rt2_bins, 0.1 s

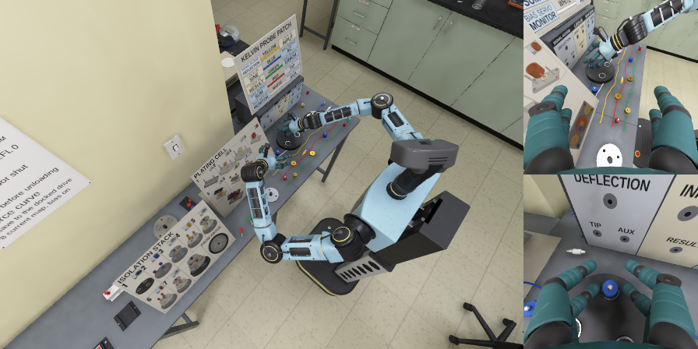R 671 -163 916, 72 20 -67, 27 -96 0, 37, tips 19 -27 131, 19 27 131, -19 24 131, -19 -24 131. L 518 88 1094, 16 -80 -58, -95 -27 12, 112, tips 19 66 131, 19 -66 131, -19 -66 131, -19 66 131. Base. Camera 158 556 2067, 31 -33 -89, -74 -67 -1

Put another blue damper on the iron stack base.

0 122 122 136 128 128 126 170 128 128 128 128 128 128 128 128 128 128 128 128 128 128 128 128 128 128 0 128 128 128 128 128 128 128 128 128 128 128 128 128 128 128
